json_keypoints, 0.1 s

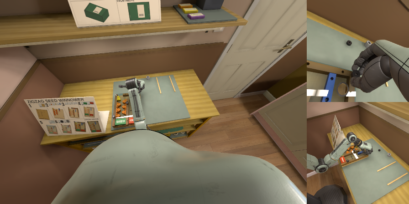R 678 -99 79, 2 1 -100, 85 -53 1, 15, tips 19 36 148, 31 71 150, 8 70 150, -13 51 68. Base. Head -20 57. Camera 96 -24 781, 52 -19 -84, -34 -94 0
{"arm": {"points": [675.7, -100.1, 199.2, 662.8, -89.5, 79.1, 692.7, -108.3, 79.4], "thumb": [19.1, 36.3, 148.2], "index": [31.0, 70.8, 149.6], "middle": [7.6, 70.4, 149.5], "ring": [-13.4, 51.3, 67.7]}, "base": [0.0, 0.0, 0.000], "head": [-0.350, 0.990]}

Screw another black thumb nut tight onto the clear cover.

{"arm": {"points": [675.3, -99.3, 198.1, 670.3, -91.8, 78.0, 684.5, -106.3, 78.3], "thumb": [21.4, 48.4, 145.0], "index": [29.8, 64.0, 147.6], "middle": [7.8, 65.7, 147.5], "ring": [-13.4, 50.5, 67.3]}, "base": [0.2, 0.0, 0.000]}
